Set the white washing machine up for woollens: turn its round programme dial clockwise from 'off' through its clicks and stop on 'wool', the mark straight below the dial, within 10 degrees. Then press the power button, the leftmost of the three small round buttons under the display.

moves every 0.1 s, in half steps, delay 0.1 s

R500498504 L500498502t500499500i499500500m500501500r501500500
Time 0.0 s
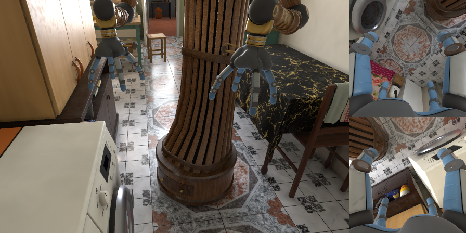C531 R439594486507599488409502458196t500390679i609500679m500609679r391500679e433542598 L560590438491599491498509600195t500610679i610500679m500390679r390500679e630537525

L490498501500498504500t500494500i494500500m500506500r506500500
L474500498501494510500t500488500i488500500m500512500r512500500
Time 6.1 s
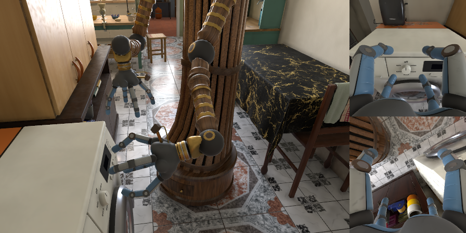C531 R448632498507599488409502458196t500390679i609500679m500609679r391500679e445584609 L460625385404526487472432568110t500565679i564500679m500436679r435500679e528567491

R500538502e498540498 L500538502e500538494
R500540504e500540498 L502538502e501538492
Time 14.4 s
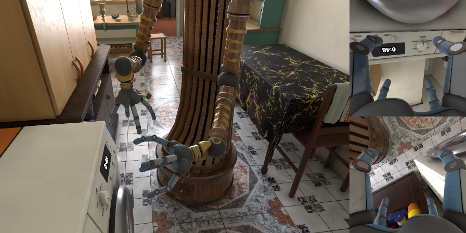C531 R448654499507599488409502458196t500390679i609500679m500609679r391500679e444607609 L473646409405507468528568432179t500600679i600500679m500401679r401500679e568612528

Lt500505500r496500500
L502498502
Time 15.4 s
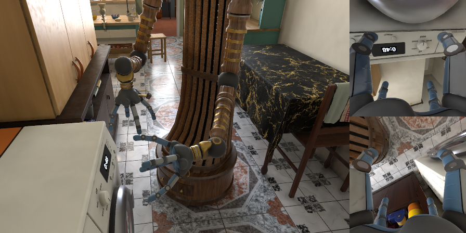C531 R448654499507599488409502458196t500390679i609500679m500609679r391500679e444607609 L473646409405506468527568432195t500609679i610500679m500390679r390500679e568612528

hold
hold
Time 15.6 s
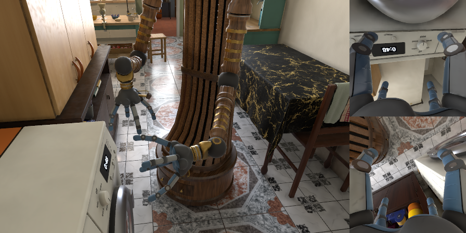C531 R448654499507599488409502458196t500390679i609500679m500609679r391500679e444607609 L473646409405506468527568432195t500609679i610500679m500390679r390500679e568612528

done
